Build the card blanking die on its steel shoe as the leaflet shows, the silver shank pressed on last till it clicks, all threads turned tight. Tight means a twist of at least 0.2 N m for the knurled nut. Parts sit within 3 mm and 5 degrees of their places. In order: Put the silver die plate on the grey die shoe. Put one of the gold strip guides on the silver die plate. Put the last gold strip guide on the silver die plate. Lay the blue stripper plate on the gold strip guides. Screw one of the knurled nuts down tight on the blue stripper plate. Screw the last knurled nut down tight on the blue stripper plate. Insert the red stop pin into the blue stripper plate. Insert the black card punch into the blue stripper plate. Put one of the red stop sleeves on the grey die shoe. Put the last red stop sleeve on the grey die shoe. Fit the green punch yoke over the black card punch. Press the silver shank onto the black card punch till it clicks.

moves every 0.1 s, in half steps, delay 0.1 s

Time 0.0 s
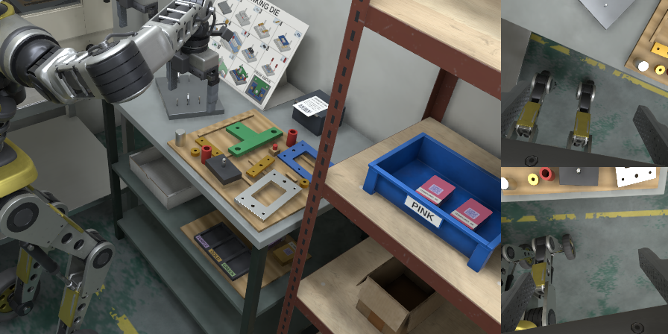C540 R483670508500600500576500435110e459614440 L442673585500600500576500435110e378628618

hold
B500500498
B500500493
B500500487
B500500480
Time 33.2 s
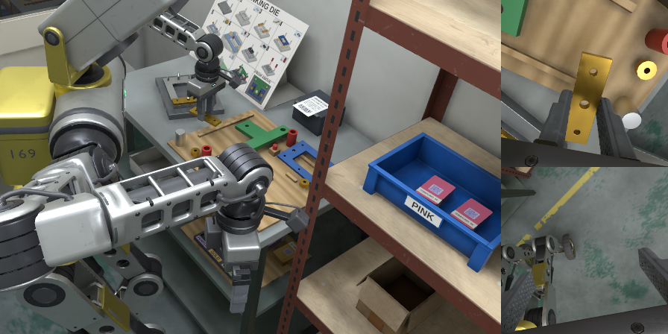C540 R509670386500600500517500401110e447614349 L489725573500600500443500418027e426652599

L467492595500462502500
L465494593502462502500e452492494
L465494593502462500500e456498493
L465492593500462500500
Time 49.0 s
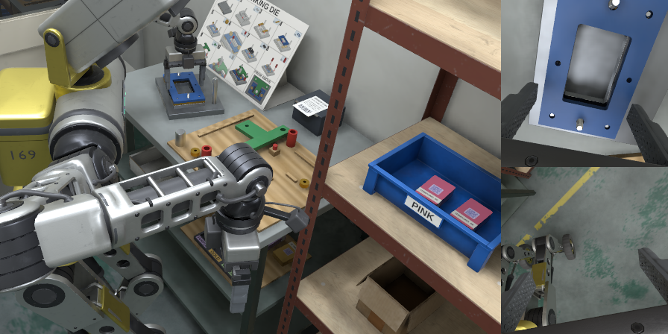C540 R509670386500600500517500401110e447615349 L472730614500600501594500533085e408648596

L521494393498496500490e502508502
L523496395498496500500
L523498395500496500490
L523498393500496500500
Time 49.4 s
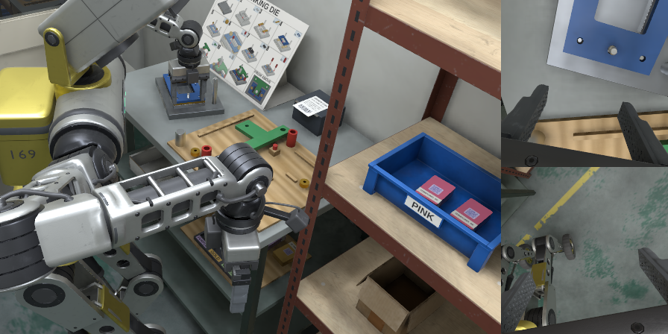C540 R509670386500600500517500401110e447615349 L476728591500600501593500536065e408649596

L521498395498496500491
L521498397498496500500
L522500399500496500491
L520506403500496500500
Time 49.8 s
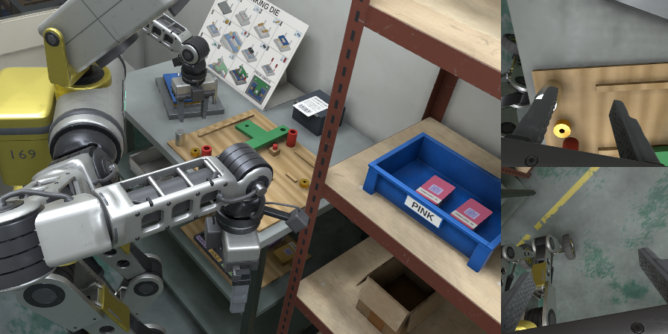C540 R509670386500600500517500401110e447615349 L482728565500600501592500539047e422652599

L518512414498496500497
L513524435498496500500
L509532458e546514498
L505532479e530508497
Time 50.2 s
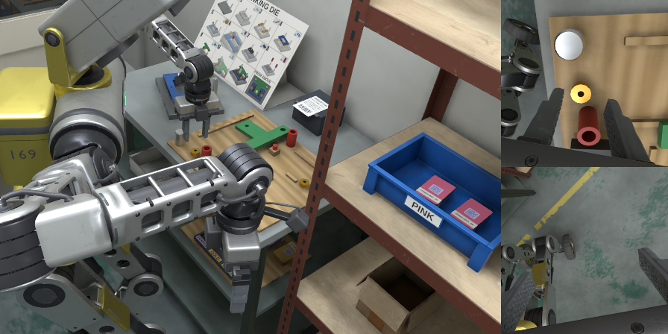C540 R509670386500600500517500401110e447615349 L485732551499600500591500541044e433656599

L501526494e514506498
L498516500
hold
hold
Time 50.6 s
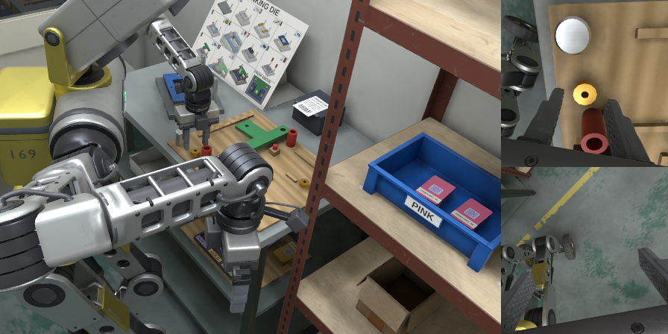C540 R509670386500600500517500401110e447615349 L485736550499600500591500541044e438657598

hold
L500514500
L500528502
L500530502
L500526500
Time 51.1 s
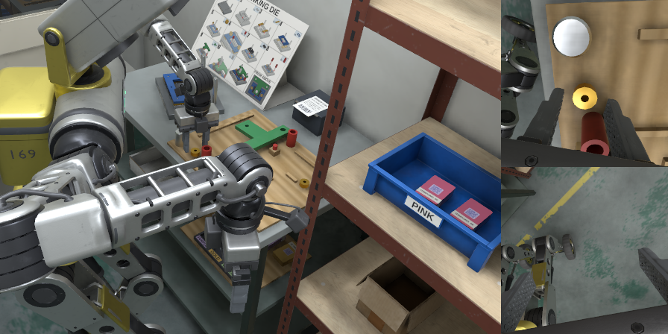C540 R509670386500600500517500401110e447615349 L485739550499600500591500541044e438658598

L500516498
hold
hold
hold
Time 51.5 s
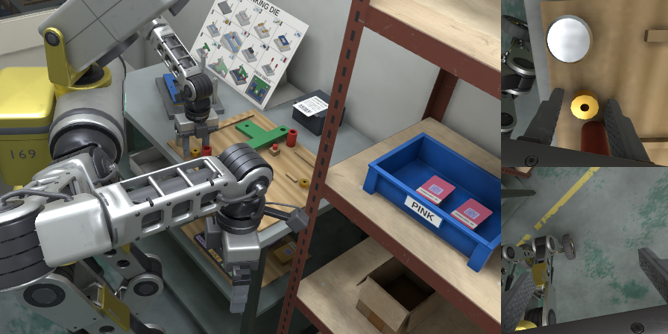C540 R509670386500600500517500401110e447615349 L485743550499600500591500541044e439660598

L500498502500500500460
L500498502500500500460
L500500500500500500471
hold
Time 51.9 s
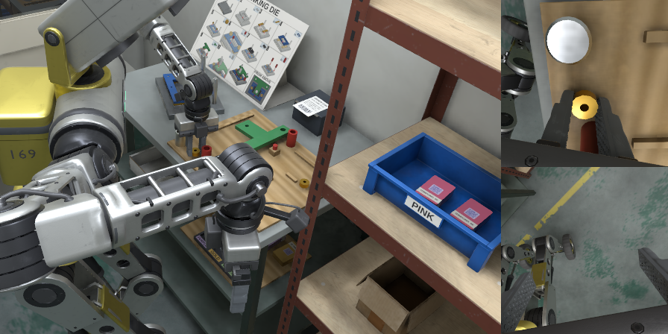C540 R509670386500600500517500401110e447615349 L485743550499600500591500541024e439660598

L500488500
L500464502
L496442515500494500500
L492426536500486500500
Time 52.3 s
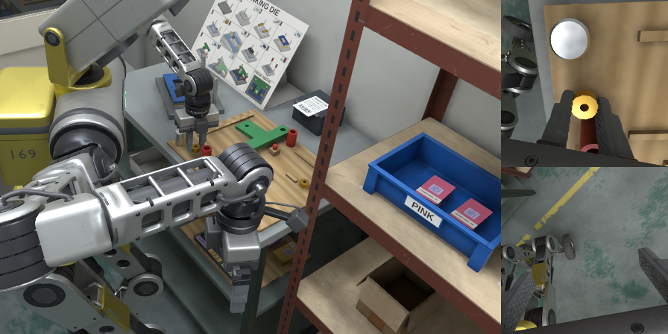C540 R509670386500600500517500401110e447615349 L485738551500600500591500541024e438658598

L488430559500476500500
L483450578500468500500
L478472589500466500500
L479486593502464500500
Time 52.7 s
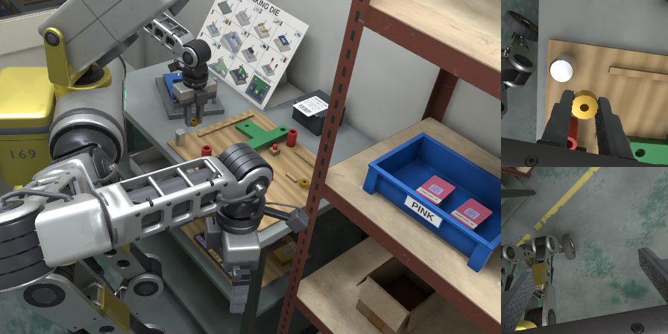C540 R509670386500600500517500401110e447615349 L481725564500600500581500558024e423652599

L479492593502464500500
L479494593500464500500e450492490
L479494593500464500500e458498489
L479494593502464500500
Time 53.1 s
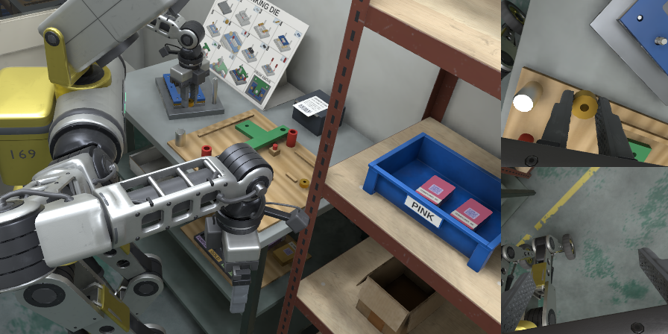C540 R509670386500600500517500401110e447615349 L477723585500600500562500578024e409649596

L479496593502464500500
L479494593500464500500
L479494593500464500500
L479494591500464500500
